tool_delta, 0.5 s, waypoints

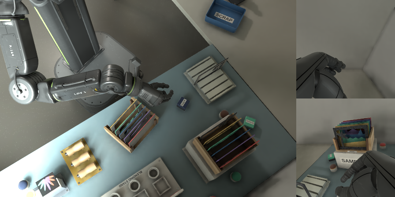R 57 877 362, 62 62 47, 59 3 -81, 3, tips 13 28 105, 13 51 105, 5 36 62, -8 34 55, -18 32 50. L 217 616 663, 46 50 -73, -85 2 -52, 81, tips 13 10 103, 18 -89 104, 3 -89 105, -11 -90 102, -24 -88 86. Base. Camera 1030, -1 94 35, 100 1 0

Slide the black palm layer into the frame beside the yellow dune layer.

R550508602499500501501t500500500i500501500m500500500r500500500l500500500 L500500500500500500500 B500500500
